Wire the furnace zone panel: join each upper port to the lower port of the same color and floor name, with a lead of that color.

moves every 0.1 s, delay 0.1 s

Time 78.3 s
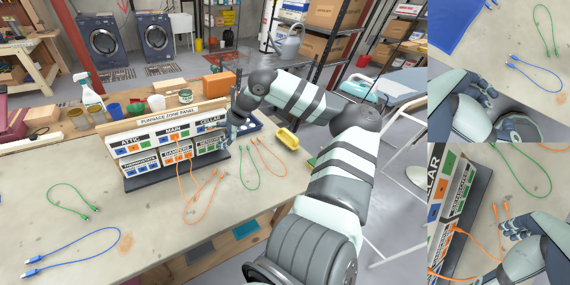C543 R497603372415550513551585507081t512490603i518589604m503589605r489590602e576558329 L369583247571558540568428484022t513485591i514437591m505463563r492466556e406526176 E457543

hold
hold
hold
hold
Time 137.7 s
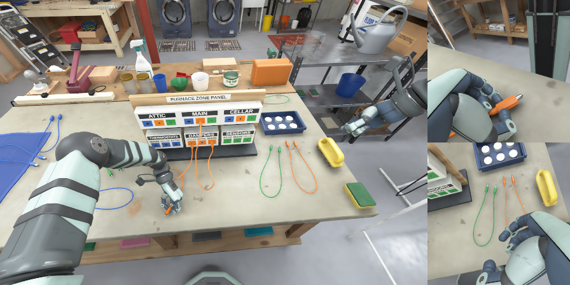C548 R581581334421558479537572559020t513517591i514562592m505537562r492534555e609534262 L457669314479584450408500540002t515473590i516453591m506463558r492466552e430573307 E500549

hold
Lm500500497r500500498
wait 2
L499498498m500499499r500499498
L499495498
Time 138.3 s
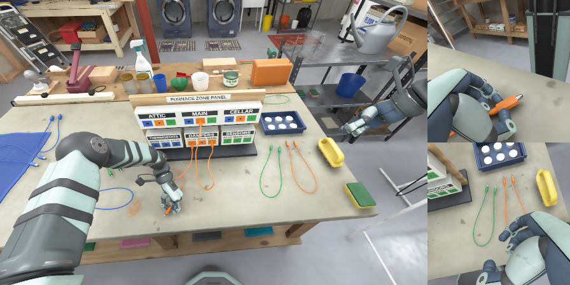C548 R581581334421558479537572559020t513517591i514562592m505537562r492534555e609534262 L457668314479584450408500539002t515472590i516453591m506463554r492466549e430573307 E500549

L499494499t501494498i501506497m500499499
L499494499t500496499i500504499r500499499
L499493499
L500493499i501504498
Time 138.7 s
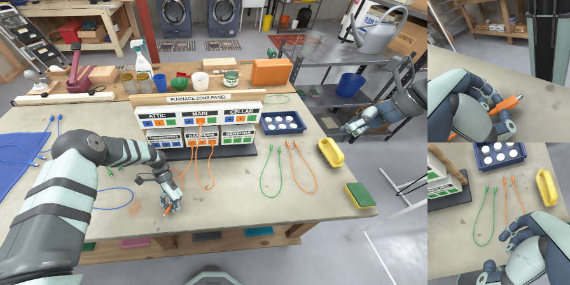C548 R581581334421558479537572559020t513517591i514562592m505537562r492534555e610534262 L457666314479584450408500539003t515473590i515452592m506462553r492465547e429571307 E500549

L500494499i501505497
L499494499
L499494499
L499494499e497501499
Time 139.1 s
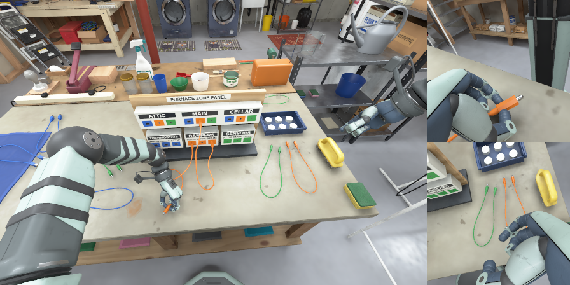C548 R581581334421558479537572559020t513517591i514562592m505537562r492534555e609534262 L457664314479584450408500539003t514473591i515452592m506462553r492464547e429569307 E500549

L499494499e496500500
L499494499
L499496499
hold
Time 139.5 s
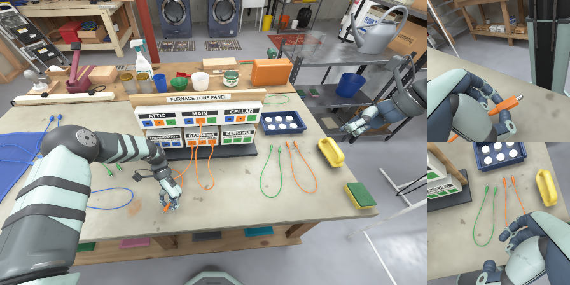C548 R581581334421558479537572559020t513517591i514562592m505537562r492534555e609534262 L457661314479584450408500539003t514473591i515452592m506462553r492464547e428567306 E500549

hold
L499493499
L499486499
L500478499499498500500
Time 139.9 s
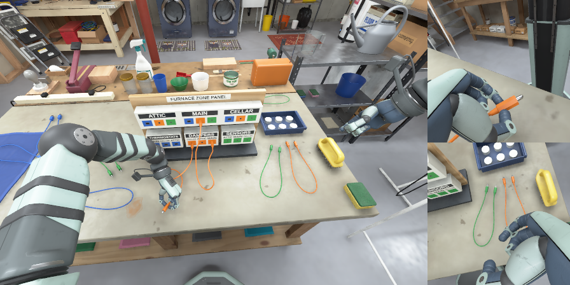C548 R581581334421558479537572559020t513517591i514562592m505537562r492534555e609534262 L457659314479584450408500539003t514473591i515452592m506462553r492464547e427566306 E500549

L501471499497496501500
L502468500494492502500
L503468500492489502500
L504470500490487502500
